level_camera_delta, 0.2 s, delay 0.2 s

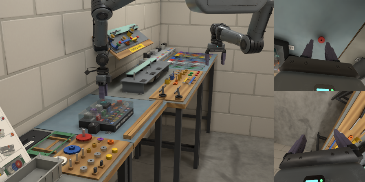R 486 435 2041, 0 100 0, -98 0 -21, 94. L -189 566 1792, 0 100 -1, 22 1 97, 40. Base. Camera 610, 0 29 96, 100 0 0

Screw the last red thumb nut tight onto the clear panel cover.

R500500500 L495511506500453501500
